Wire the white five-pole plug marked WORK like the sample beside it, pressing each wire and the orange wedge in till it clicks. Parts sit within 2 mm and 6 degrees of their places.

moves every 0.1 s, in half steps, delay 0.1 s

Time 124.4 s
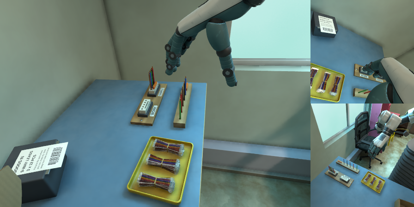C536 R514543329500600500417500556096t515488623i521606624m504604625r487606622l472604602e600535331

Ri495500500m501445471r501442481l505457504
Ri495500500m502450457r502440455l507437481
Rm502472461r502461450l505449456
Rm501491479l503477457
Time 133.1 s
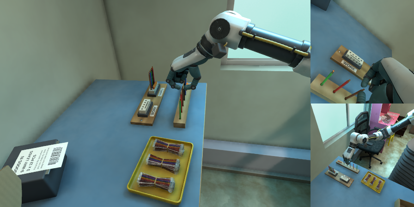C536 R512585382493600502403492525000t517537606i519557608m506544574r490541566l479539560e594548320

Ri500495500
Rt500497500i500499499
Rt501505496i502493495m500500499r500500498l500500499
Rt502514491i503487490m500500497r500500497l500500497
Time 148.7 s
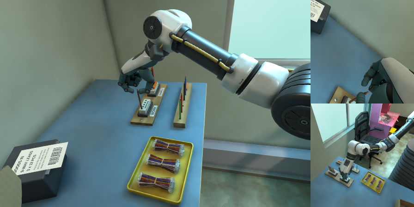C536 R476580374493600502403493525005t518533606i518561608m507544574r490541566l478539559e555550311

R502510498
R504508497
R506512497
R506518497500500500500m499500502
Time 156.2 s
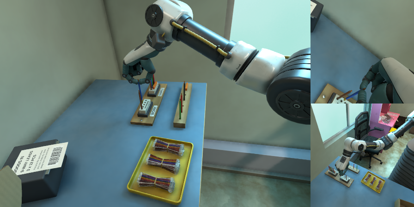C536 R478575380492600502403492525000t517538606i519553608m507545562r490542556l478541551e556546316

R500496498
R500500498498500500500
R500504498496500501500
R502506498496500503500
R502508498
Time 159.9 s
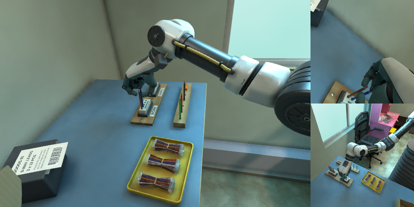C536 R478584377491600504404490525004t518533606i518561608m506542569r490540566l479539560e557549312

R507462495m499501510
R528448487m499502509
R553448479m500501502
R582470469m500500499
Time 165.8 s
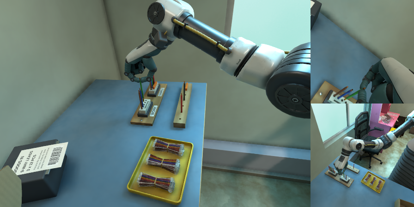C536 R479575383492600501403492524000t517538606i519553608m506545563r490542556l478542551e555544318

hold
hold
hold
R502498498498500500500
R504502497496500501500
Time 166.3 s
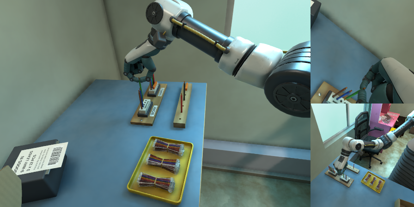C536 R479575383492600501403492524000t517538606i519553608m506545563r490542556l478542551e555544318

R504506497494500503500
R504510497
R502510498
R499508496
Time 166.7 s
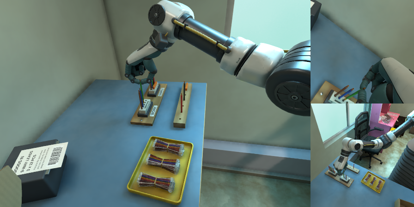C536 R479577383491600499403492524000t517538606i519553608m506545563r490542556l478542551e556544318

R499508496
R499508496
R501510496
R501510496
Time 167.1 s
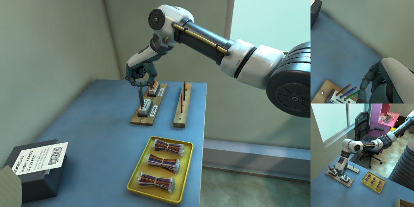C536 R479579383491600499403492524000t517539606i519553608m506545563r490542556l478542551e556544318

R502510498
R502512498
R500508498
hold
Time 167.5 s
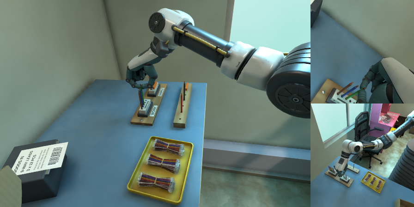C536 R479581383491600499403491524000t517539606i519553608m506545563r490542556l478542551e556544318

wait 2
R501500496t502513493i503488492
R501498496t500501499i500498499
Rt500498500i500502500
R501498496t500496500i499504500
R499494484504500497500t500493500i499508500m500500502r500499502l500499501
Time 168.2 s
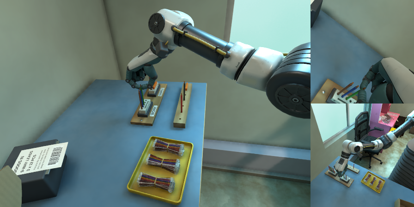C536 R479581383491600499403492524000t517537606i519554608m506545563r490542556l478542551e556544318

R498494474506500497500i499507500m500499506r500499504
R498498476506500499500t500498500l501498505
R500506488i500501500m500500506r500499506l501499504
R501516496m500500506
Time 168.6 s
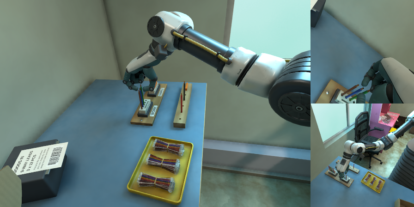C536 R479581380492600502403492524006t517532606i518562608m506544568r490541560l478540554e557547315

R502520498m500500502r500500504l500500502
R503528495m500500503r500500502l500500502
R505534495m500500504r500500502
R504530497r500500502l500500502
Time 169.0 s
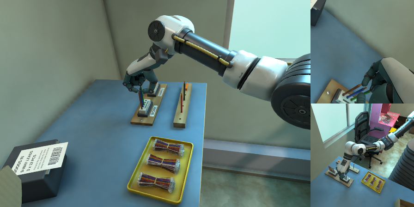C536 R479584380491600503403491524005t517533606i518561608m507544568r490540564l478540557e557548314

Rm499501507
Rm499501508
Rm499501509l501500501
Rm500501510
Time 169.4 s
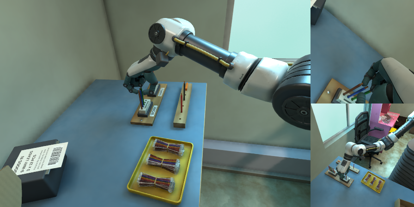C536 R479584380491600504403490524005t517533606i518561608m506544568r490540566l478540559e557547314

R505508495m500500510
R505478493m500500510
R514458500m500501510
R532446509m500500508
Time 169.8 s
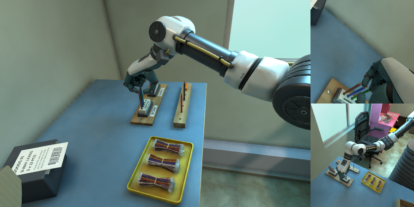C536 R480582380492600502403492524005t517533606i518561608m506544577r490540566l479540559e558547315

R559452517m500499500
R580474520m500501496
R591492524m500501494
R591500526m500500496
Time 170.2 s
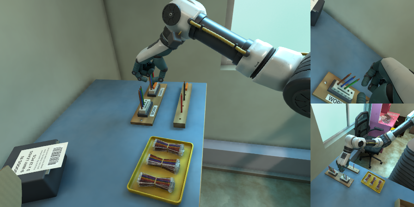C536 R492575384492600502403492524005t517533606i518561608m506544578r490540566l479540559e572547321

R589500526
R585498525
R572498521
R553498514
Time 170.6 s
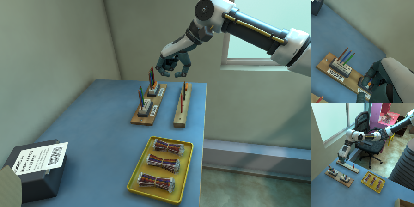C536 R509575390492600502403492524005t517533606i518561608m506544575r490540566l479540559e589543326

R532498507
hold
hold
hold
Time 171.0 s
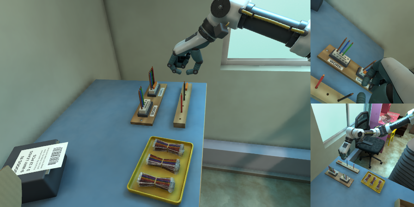C536 R514576391492600502403492524005t517533606i518561608m506544575r490540566l479540559e594541327

R501516494500500502500
R502536489503502504500
R504546489
R501536496502500502500
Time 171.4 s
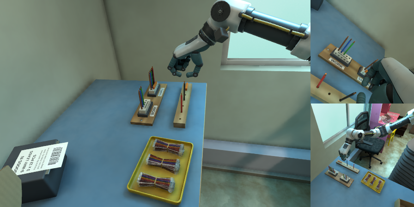C536 R515581390491600503404490525005t517533606i518561608m506544575r490540566l479540559e595543325

R500524498
R498512498
R500502498500500500500
hold
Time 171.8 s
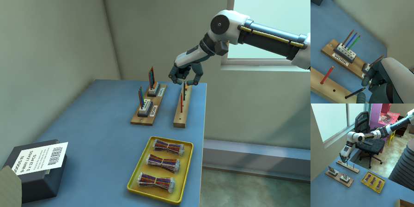C536 R515585390490599503404490524005t517533606i518561608m506544575r490540566l479540559e594545324

hold
Rt500504500i500495500
hold
hold
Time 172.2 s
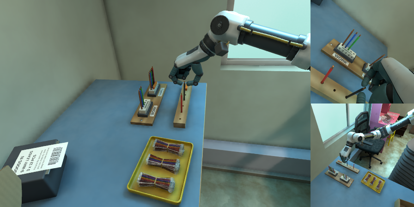C536 R515585390490599503404490525001t517535606i518558608m506544575r490540566l479540559e594545324

Rt500502500i500495500
Ri500495500
Rt500501501
Rt501501498i501496497m500500499r500500499
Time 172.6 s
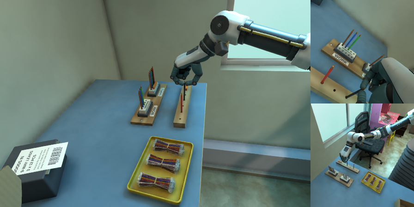C536 R515585390490599503404490525000t517537606i519554608m506544575r490540566l479540559e594545324

Rt502510493i503490492m500500497r500500497l500500498
Rt503517488i504484487
Rt503518488i504484488m500500497r500500497l501500497
Rt503520487i504482487m500500497r500500497
Ri504481487m500500497l501501498
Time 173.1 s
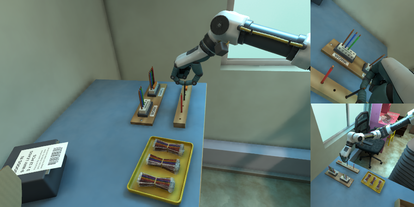C536 R515585390490599503404490525000t518538605i519553607m506544571r490540563l479540557e594545324

Rt503521486i505480486m500500497r500500497l500500498
Rt503522485i505480485m500500497l500500498
Rt503523484i505480484m500500497r500501497l500500498
Rm500500497r500501497l500501498
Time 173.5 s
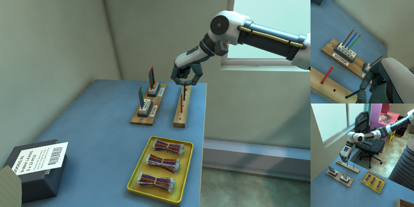C536 R515585390490599503404490525000t518538606i519552608m507544567r490540560l479540554e594545324

Rm500500497l500501498
hold
R499490496m500501498r500501498l500501498
R499478496
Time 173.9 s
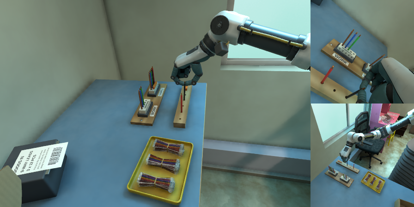C536 R515585390490599503404490525000t517538606i519552608m507544564r490541558l478541552e594545324

R502464498
R502452498r500502499
R491452497
R475456494
